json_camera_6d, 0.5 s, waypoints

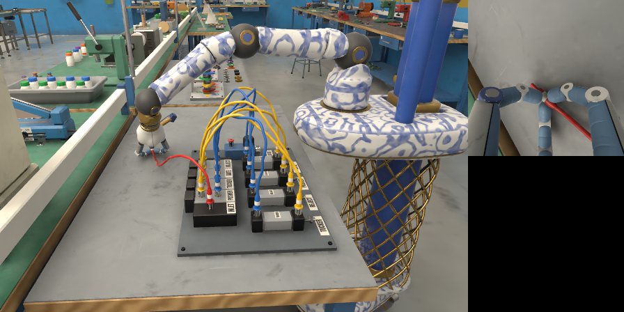R -278 -15 1156, -15 54 83, 27 83 -48, 11, tips 0 -14 131, 12 5 132, -12 5 132. Base. Camera 1309, -1 -89 -45
{"arm": {"position": [-0.278, -0.015, 1.156], "rotation": [0.950, -0.152, 0.274, 0.273, 0.831, -0.485], "gripper": 0.011, "thumb": [0.000, -0.014, 0.131], "index": [0.012, 0.005, 0.132], "middle": [-0.012, 0.005, 0.132]}, "base": [0.000, 0.000, 0.000]}

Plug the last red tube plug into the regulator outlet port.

{"arm": {"position": [-0.279, -0.043, 1.142], "rotation": [0.950, -0.152, 0.273, 0.272, 0.832, -0.483], "gripper": 0.000, "thumb": [0.000, -0.012, 0.130], "index": [0.004, 0.003, 0.127], "middle": [-0.004, 0.003, 0.127]}, "base": [0.000, 0.000, 0.000]}
